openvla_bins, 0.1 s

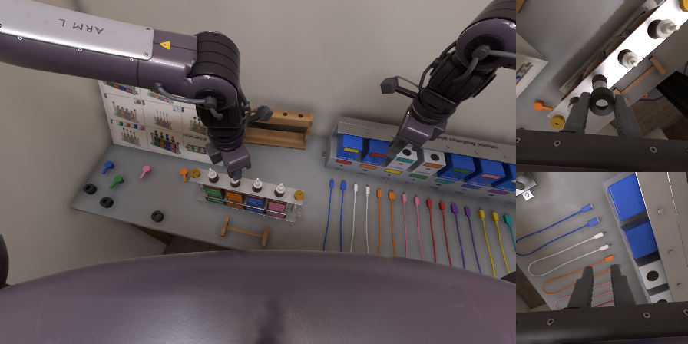R 328 -57 547, 0 48 88, 54 -74 41, 22. L -60 -6 551, 0 49 87, 46 77 -43, 31. Base. Camera 679, 0 -48 -88

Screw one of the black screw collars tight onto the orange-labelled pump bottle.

128 128 128 128 128 128 50 127 129 130 128 128 128 56 128 128 128
